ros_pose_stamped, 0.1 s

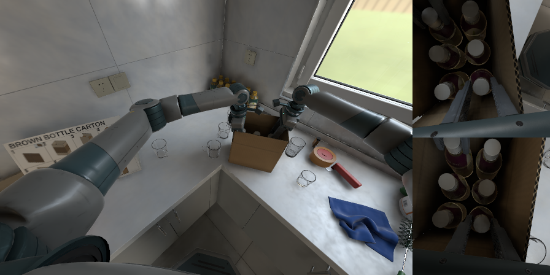R 724 -205 144, 2 19 -98, 100 -9 0, 40. L 661 -47 144, -2 -19 -98, -100 9 0, 40. Base. Head 12 46. Camera 136 15 695, 68 14 -72, 21 -98 0
right_pose: {position: {x: 0.7244, y: -0.2047, z: 0.1439}, orientation: {x: -0.736, y: -0.670, z: -0.071, w: 0.063}}
right_gripper: {position: 0.0399}
left_pose: {position: {x: 0.6611, y: -0.0471, z: 0.1444}, orientation: {x: 0.670, y: -0.736, z: 0.062, w: 0.071}}
left_gripper: {position: 0.0399}
base: {forward: 0.0000, left: 0.0000, turn_left: 0.000}
head: {pan: 0.208, tilt: 0.803}

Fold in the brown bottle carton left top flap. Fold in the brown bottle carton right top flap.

right_pose: {position: {x: 0.7246, y: -0.2048, z: 0.1723}, orientation: {x: -0.736, y: -0.670, z: -0.071, w: 0.063}}
left_pose: {position: {x: 0.6612, y: -0.0472, z: 0.1633}, orientation: {x: 0.670, y: -0.736, z: 0.064, w: 0.071}}
